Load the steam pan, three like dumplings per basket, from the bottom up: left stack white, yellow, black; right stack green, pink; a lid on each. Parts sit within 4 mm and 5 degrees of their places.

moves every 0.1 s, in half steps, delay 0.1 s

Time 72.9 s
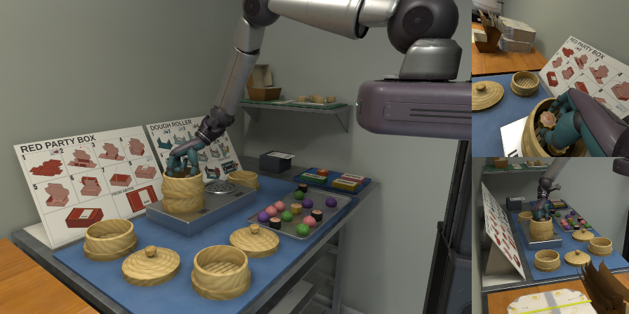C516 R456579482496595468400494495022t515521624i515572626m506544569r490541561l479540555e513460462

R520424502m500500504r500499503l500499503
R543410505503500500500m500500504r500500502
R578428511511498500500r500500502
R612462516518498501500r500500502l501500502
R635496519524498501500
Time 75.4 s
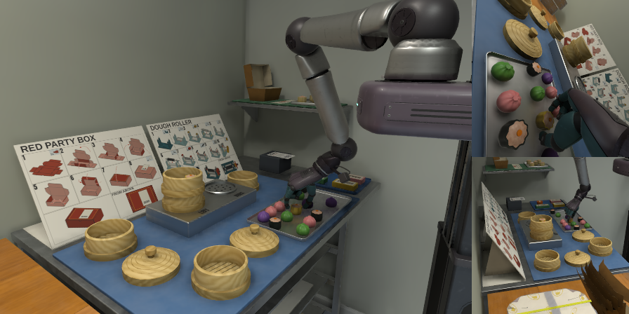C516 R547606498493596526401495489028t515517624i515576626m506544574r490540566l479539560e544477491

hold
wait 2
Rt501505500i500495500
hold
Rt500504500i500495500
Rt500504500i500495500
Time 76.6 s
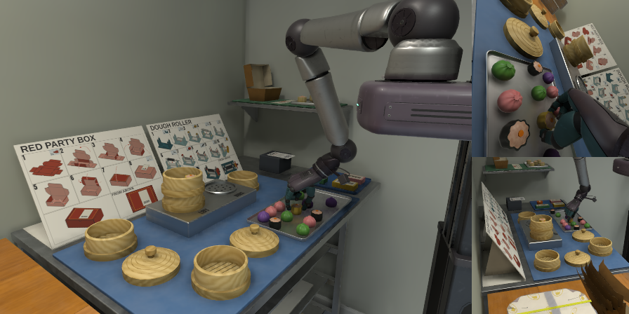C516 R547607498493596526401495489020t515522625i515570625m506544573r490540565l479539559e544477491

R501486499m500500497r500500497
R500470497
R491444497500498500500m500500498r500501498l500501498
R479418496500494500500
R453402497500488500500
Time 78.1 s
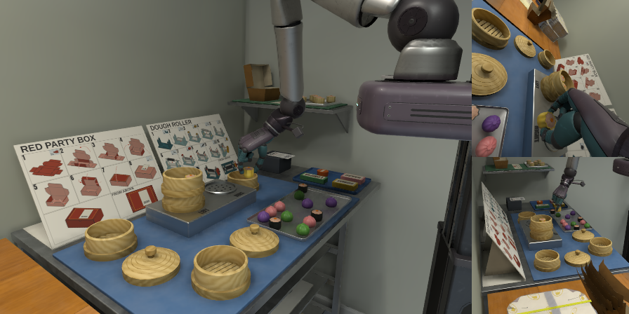C516 R504574495486596524408496461018t515523624i515568626m507544568r490541560l478540555e526442469

R364458491500476500500
R364460491500476500500
R364464491500476503500
R363472490500476503500
R365484490501478501500
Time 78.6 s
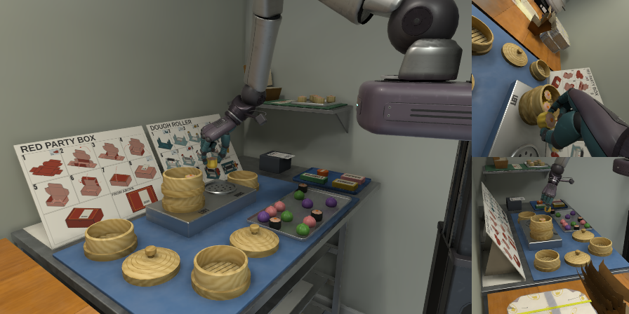C516 R473565493482596520417496445018t515523624i515568626m507544568r490541560l478540555e518441458

R384518491500484500500
R411552492500490500500
R446572495
R474572498
R493560499
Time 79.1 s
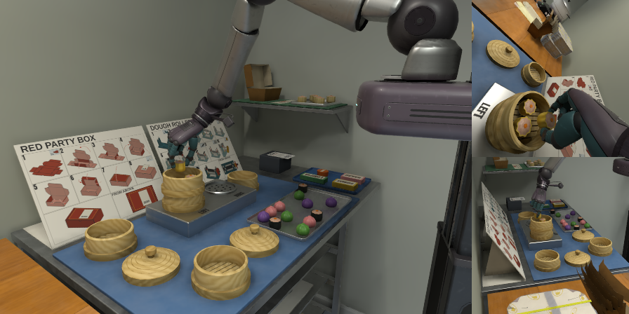C516 R452572491480596518422496437018t515523624i515568626m507544568r490541560l478540555e511455457

R501546499
R503528500
hold
hold
hold
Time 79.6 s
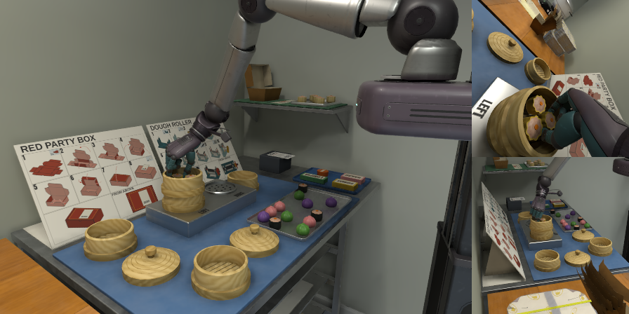C516 R452580491479596518422496437018t515523624i515568626m507544568r490541560l478540555e510460458

hold
Rt500502500i500498500
Rt500499500i500500501
R503496500500498500500t500498500i500502500
R503490500t500496500i500504499
R503476500t500493500i500509499m500500502r500500501l500500501
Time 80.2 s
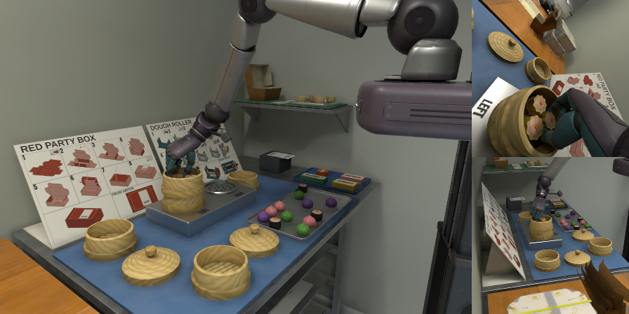C516 R452580491479596518422495437019t515522624i515569626m507544568r490541560l478540555e511460458

R500456497500500500500t500495500i500507500r500500502l500500502
R494428489499506499500t500498500m500500504r500500503
R485406478497512497500m500500504l500500502
R464416451493522496500r500500502
R445440425489530495500r500500502l501500501
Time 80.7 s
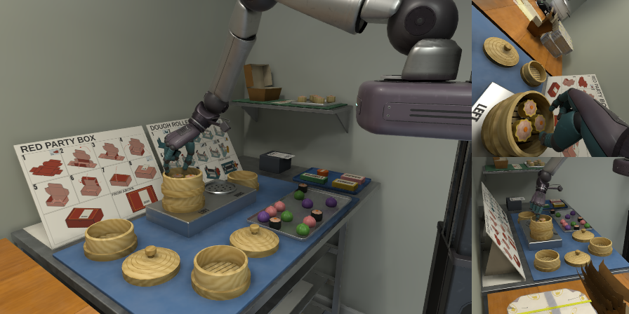C516 R451570490480596518421496439029t515517624i515577626m507544572r490541563l478540557e511452455

R429478407487536493500m500500501l501500501
R423506398487540493500
R423526398486540495500r500499501l500499501
R425538400486540495500
R427548402484540493500
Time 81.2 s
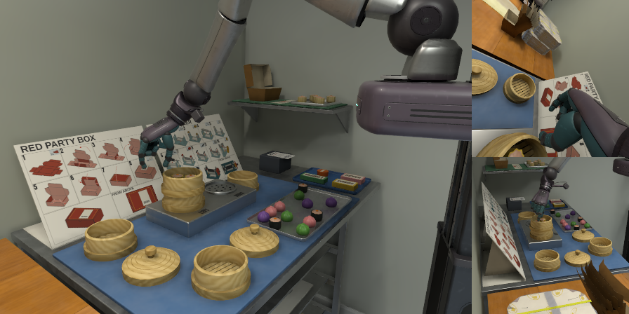C516 R436566470489599513407495463029t515517624i515577626m507544574r490540566l478540559e506448439

R427554402486540492500l501500501
R429560407487542493500
R430566411487542493500
R439576419487540496500
R448584430487534496500
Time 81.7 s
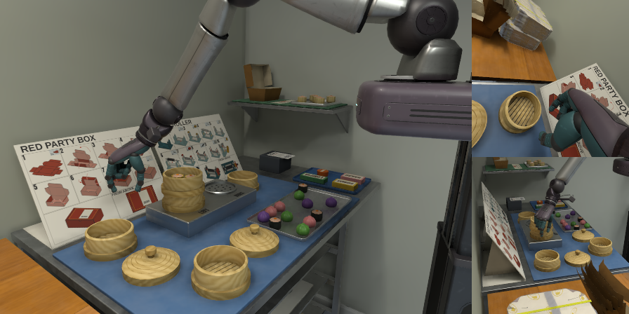C516 R423577453497600506401498488029t515517624i515577626m507544574r490540566l479539560e500457429

R465578453491524497500
R480564472496516499500
R491538489
hold
R501504499
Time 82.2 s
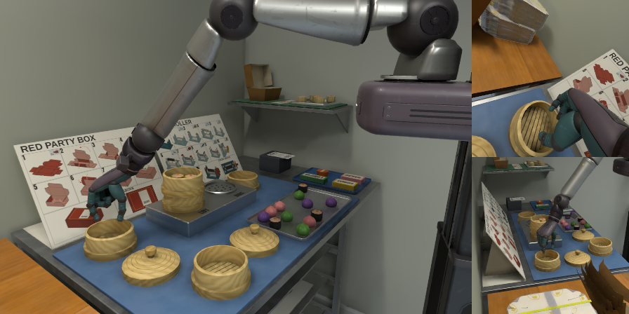C516 R415592443500600500400500505029t515517624i515577626m507544574r490540566l479539560e497473421

hold
hold
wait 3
R504498504
hold
hold
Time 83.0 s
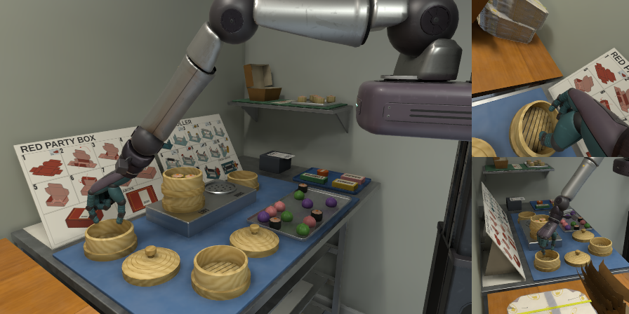C516 R415592442500600500400500506029t515517624i515577626m507544574r490540566l479539560e497474421

hold
hold
Rt500498501i500503500m500500501
Rt500486501i501517498m499504513r500500506l500499501
Rt500467496i503535492m498524533r498508526l500499514
Rt498458488i505542485m497564537r496544547l497519539
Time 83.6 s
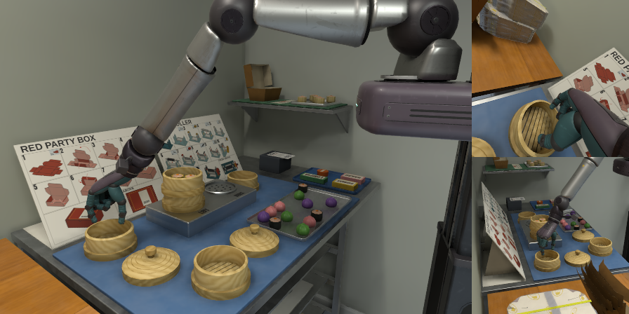C516 R415592443500600500400500506057t515501625i516596623m505550592r488540577l479538564e497474421

Rt498464483i505529487m499577518r498575535l492561538
Rt500479485i503518489m500555500r499574510l490581509
Rt502491492m500524494l491562484
Rt502497497m500510496r500516493l499524484
Rt501499499m500505497r500509495l501507492
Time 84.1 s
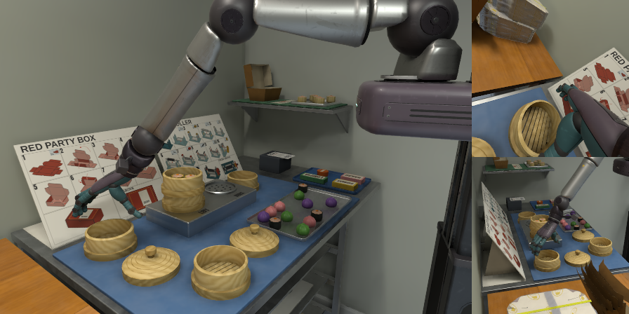C516 R415592443500600500400500506096t515464607i521629607m504628610r488624608l468621588e497474421

R504506501t500505504i500495505m500496504r500499503l504497503
R504522501m500495505r500498503l502498502
R504538501t500505504i500494505m500495504r500495504l501498503
R503546500t500504503i500492505m500494504r500495504l501497503
R503546500i500493505m500494504r500495504l501496504
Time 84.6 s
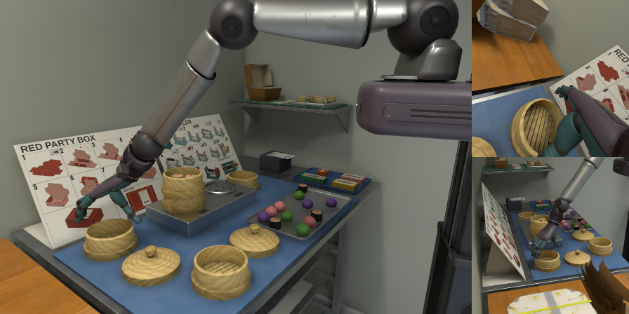C516 R415597443500600500400500505096t515470612i521622614m504623615r488623611l471619591e497479422

R503540500t500502502i501494504m500495504r500495504l500495505
R504528501t500502502i501495504m500495504r500495504l500495504
R504516501t500502501i500495503m500495503r500495503l500495504
Rt500504502i500494503m500495503r500494503l500495503
Rt500505503i500499501m500495503r500494503l500495504
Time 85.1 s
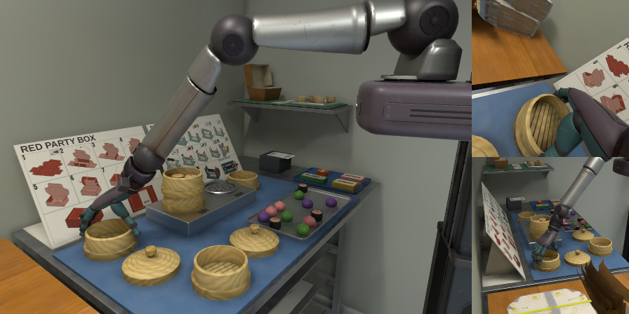C516 R415603443500600500400500505096t515474615i521614619m504615620r488615617l472611598e497485422

Rt500505503m500495503l500495504
Rt500505503m500495503r499496503l500495503
Rt500501501i500496502m500499500r499496502l500497502
Rt500504502i499493503m500498500r500496502
Rt501509503i499491503m500497500
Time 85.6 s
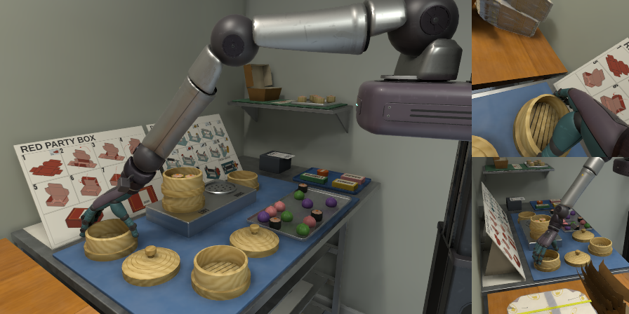C516 R415603443500600500400500506096t515479618i521613620m504611623r487607621l472604602e497485422

Rt500512503i499490503m500496500
Rm500495501r500498501
Rt498508502m500494501r500496501
Ri500490504m500493501
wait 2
R503488500
R504472501
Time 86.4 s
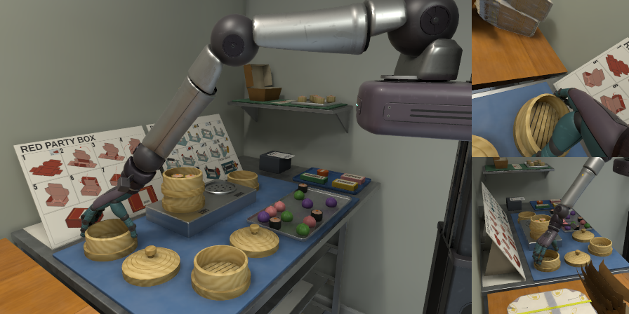C516 R415603443500600500400500506096t516482620i521613620m504612622r487608621l472604603e497485422

R503442500t497507502r501496501
R503414503499504501500
R506388506500508500500
R511374508500512500500t496507501m501493501
R520368517500514500500e514382477
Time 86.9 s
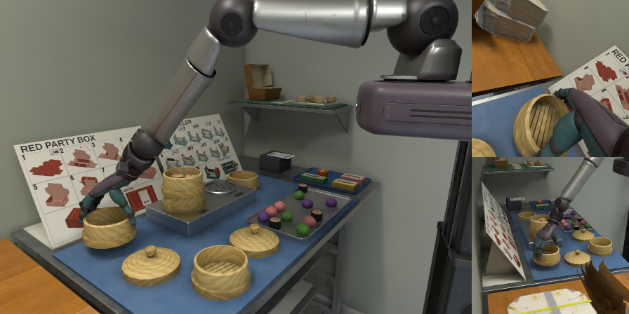C516 R415589443500600500400500508096t516482620i522613620m504612622r487608621l472604603e497469420

R532370528500514500500e521382487
R546380544500514500500
R559392560500514500500
R574414574500516500500
R584434586499516499500t498506502
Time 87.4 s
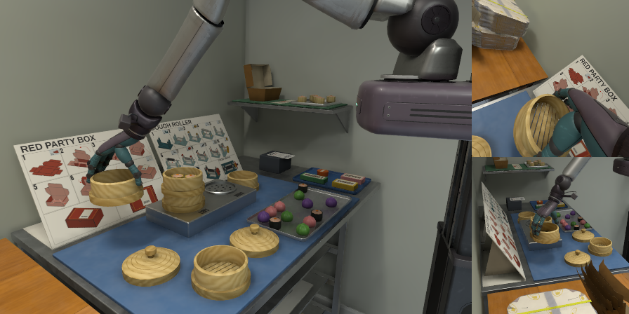C516 R421566449499600500401499517096t514482619i522613621m504611622r487608621l472604603e501449419

R591458593499516499500
R595476597499514499500
R597490599500514500500
R598500600500514500500e513488532
R597506599500514500500t499506501i498491503
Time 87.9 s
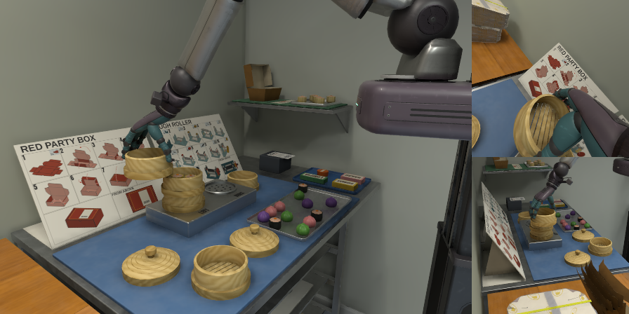C516 R440557470500600500404500529096t514481619i522612621m504611622r487607621l472604603e508436429

R591512593500514500500
R574520574
R553526554501506499500
R530520529
hold
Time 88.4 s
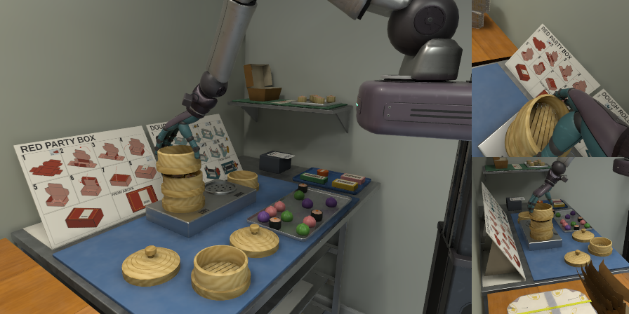C516 R455561486500600500407500536096t515481619i521612621m504611622r487607621l472604603e508438435

hold
hold
Rm500494502r501495501
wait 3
R501500499
hold
R501500499
hold
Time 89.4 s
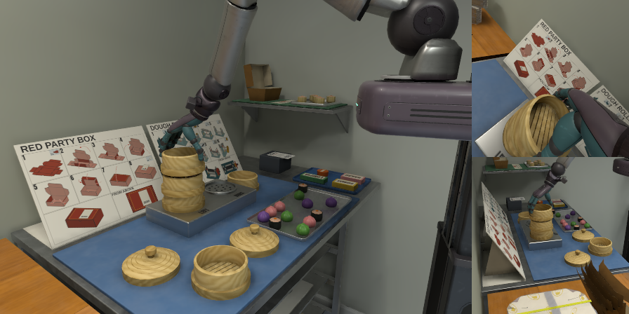C516 R456562486500600500407500536096t515481619i521612621m504611623r487606621l472604603e508439435

hold
R503504500500500503500
R503508500499500504500
R503514500
R503518500
R501516501
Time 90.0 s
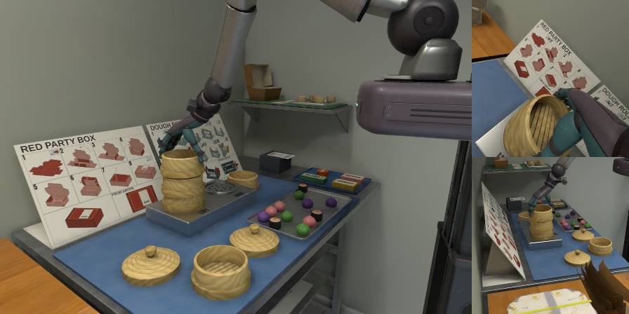C516 R456564486499600500407499536096t515481619i521612621m504611623r487606621l472604603e507441435

R501514501
hold
hold
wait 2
Rt499503501i500496502m501497501r501498501
Rt501500500i500500501m500500501r500500501
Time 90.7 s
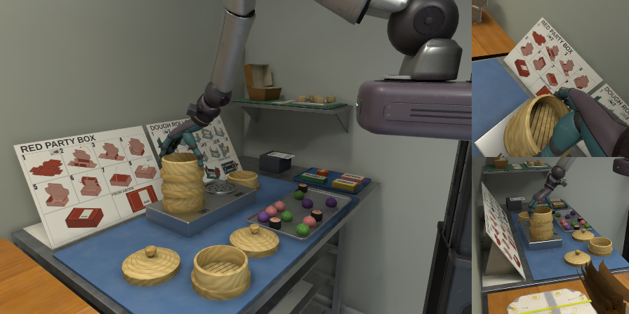C516 R456566486499600500407499536096t515481619i521612621m504611623r487607621l472604603e506442435

R503496500t499498499i500502499m500502499r500502499l500502499
R503494500t500496498i500503497m500504497r500504498l500504497
R503488500t500492495i500509493m500506494r500512493l500512490
R503480500t500492495i500508494m500509493r500514491
R503462500t497497497i500504497e513472496
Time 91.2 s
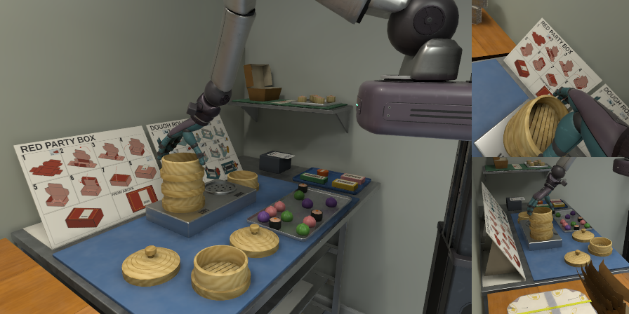C516 R456565487498600500407499536096t516472614i522621615m504618618r487618615l472612597e507441435

R503446500t500500499e520458494
R503438500
R504446499l499504497
R503464500
Rl499504496
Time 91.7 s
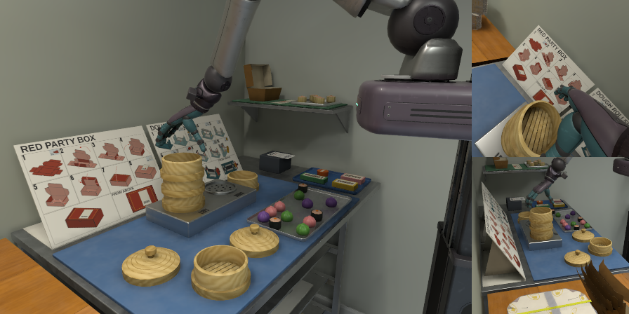C516 R456555486498600500407499536096t514473614i522622614m504622615r487623612l472616594e510434434

hold
hold
hold
Rt501500500i499499501m500499501
Rt502503503i498495504m500485503r500492503l500498502
Rt504507506i496490507m500445495r500458505l501481512
